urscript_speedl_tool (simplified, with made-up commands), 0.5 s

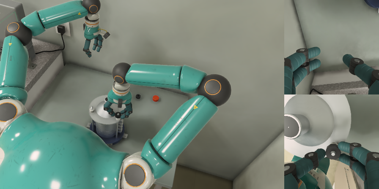R -3 793 598, -3 100 3, 100 3 6, 21, tips 0 -19 145, 12 19 147, -12 20 147. L -143 735 909, 0 100 0, -44 0 -90, 37, tips 0 28 146, 12 -27 146, -12 -26 146. Base. Camera 999, 9 74 67, 99 -12 0

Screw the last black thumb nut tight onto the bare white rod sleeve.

right: speedl(in_tool([0.070, 0.029, -0.086, 0.00, -0.02, -0.38]), a=5)
right: rq_move(180)
right: set_thumb([0.000, -0.014, 0.000])
right: set_index([0.000, 0.014, 0.000])
right: set_middle([0.000, 0.014, 0.001])
left: speedl(in_tool([0.000, 0.000, 0.000, 0.00, 0.00, 0.00]), a=5)
left: rq_move(180)
left: set_thumb([0.000, 0.000, 0.000])
left: set_index([0.000, 0.000, 0.000])
left: set_middle([0.000, 0.000, 0.000])
set_base([0.000, 0.000, 0.000])
